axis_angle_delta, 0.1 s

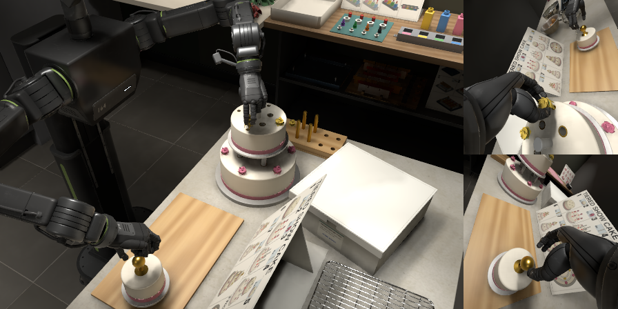R 501 -383 1057, 0 0 -100, 61 79 0, 44, tips 13 11 104, 20 67 105, 5 68 105, -8 34 56, -18 32 50. L 561 30 1171, 1 0 -100, -60 80 0, 19, tips 11 -24 104, 20 -55 105, 5 -55 105, -9 -36 47, -18 -35 43. Base. Camera 949 -733 1811, -37 64 -67, 88 48 -2

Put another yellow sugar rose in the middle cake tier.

right position: 0.0 0.0 0.0; thumb: 0.0 0.0 0.0; middle: 0.0 0.0 0.0; ring: 0.0 0.0 0.0; little: 0.0 0.0 0.0
left position: -0.1 -0.1 -0.2; gripper: 0.4; thumb: 0.1 -1.6 -0.5; index: -0.1 0.8 -0.2; middle: 0.1 0.8 -0.4; ring: 0.0 0.0 0.0; little: 0.0 0.0 0.0
base: 0.0 0.0 0.0
